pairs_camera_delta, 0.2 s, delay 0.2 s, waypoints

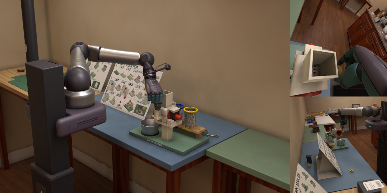R 58 49 1917, 0 95 32, 31 30 -90, 9, tips 13 30 124, 16 63 125, 7 45 62, -10 43 56, -22 42 51. Base. Camera 1759, 0 -95 -32

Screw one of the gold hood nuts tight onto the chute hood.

position x=-1 y=+0 z=+0 rotation rx=+0.1 ry=+0.7 rz=+0.3 grip=+1 thumb thumb_x=+0 thumb_y=-2 thumb_z=+0 index index_x=+0 index_y=+2 index_z=+0 middle middle_x=+0 middle_y=+0 middle_z=+0 ring ring_x=+0 ring_y=-1 ring_z=+0 little little_x=+1 little_y=-1 little_z=+1 | base forward=+0 left=+0 turn_left=+0.0
